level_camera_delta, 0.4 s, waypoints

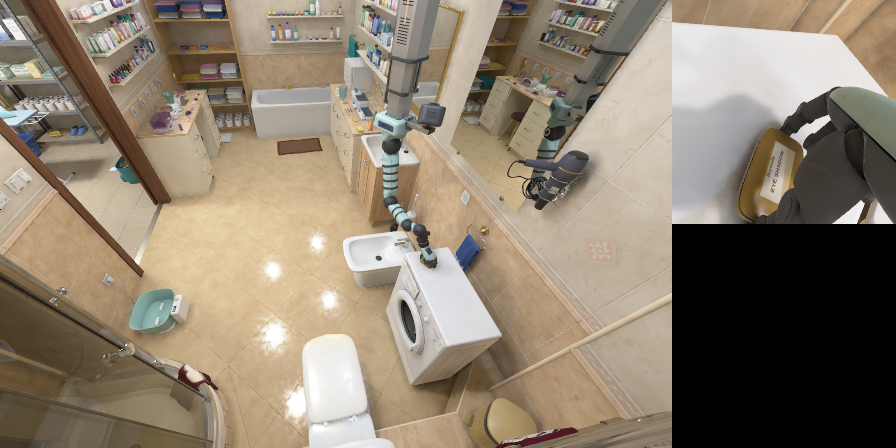R 594 1333 945, 0 100 -2, 60 -1 -80, 55, tips 16 -2 124, 25 92 126, 5 45 63, -12 43 56, -28 41 51. Base. Camera 1356, 1 72 69, 100 -2 0

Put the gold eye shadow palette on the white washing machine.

R500500501500500500502t501498500i500502500m500500500r500500500l500500500 B500500500
